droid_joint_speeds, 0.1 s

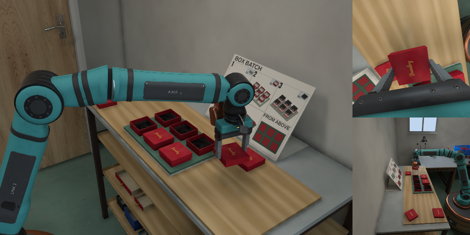R joints 10 18 79 0 82 -101, 833 -131 117, 0 0 -100, -100 -3 0, 87. Camera 348 -932 780, 30 81 -50, 94 -34 0

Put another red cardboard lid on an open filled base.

[-0.28, -0.10, 0.14, 0.03, -0.04, 0.03, 0.22]
